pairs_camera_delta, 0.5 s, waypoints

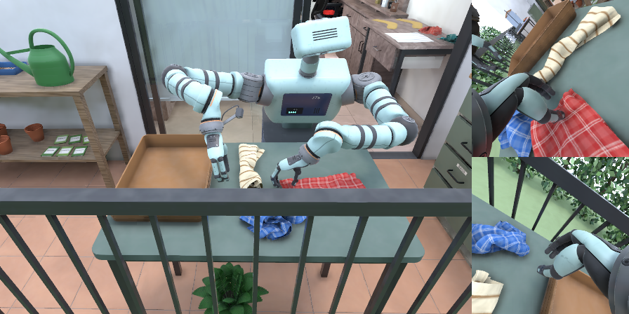R -27 44 823, 27 79 55, -12 59 -80, 26, tips 13 20 105, 18 59 106, 4 59 105. L 156 80 935, 0 81 59, 100 0 0, 36, tips 12 -15 105, 18 -63 106, 3 -64 105. Base. Camera 1468, -2 -81 -59

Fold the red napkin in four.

R: position x=+0 y=+0 z=+0 grip=+1 thumb thumb_x=+0 thumb_y=+0 thumb_z=+0 index index_x=+0 index_y=+0 index_z=+0 middle middle_x=+0 middle_y=+0 middle_z=+0 | L: position x=+0 y=+10 z=+8 rotation rx=+0.1 ry=+0.0 rz=+0.0 grip=+1 thumb thumb_x=+0 thumb_y=+0 thumb_z=+0 index index_x=+0 index_y=+0 index_z=+0 middle middle_x=+0 middle_y=+0 middle_z=+0 | base forward=+0 left=+0 turn_left=+0.0
